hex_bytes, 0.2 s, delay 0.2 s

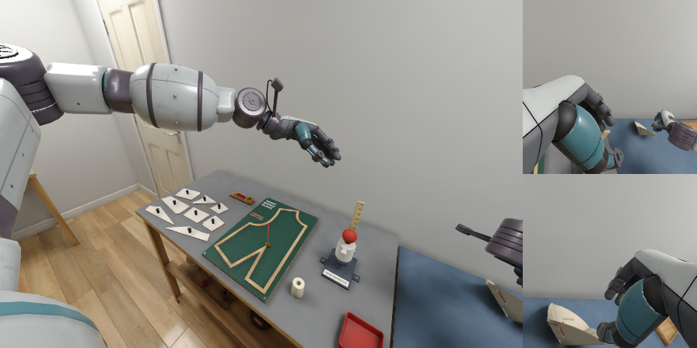R 695 451 282, 41 91 -6, 89 -38 25, 40, tips 21 28 153, 30 88 155, 6 88 154. L 181 199 458, 59 54 -60, -65 -13 -75, 40, tips 21 -28 153, 29 -88 155, 6 -88 155. Base. Camera 650, 0 48 88, 100 0 0

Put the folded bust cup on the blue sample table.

800800800800800800AA0800800800800800800800800800800800800800800800A9A800800800800800800800800800800800800
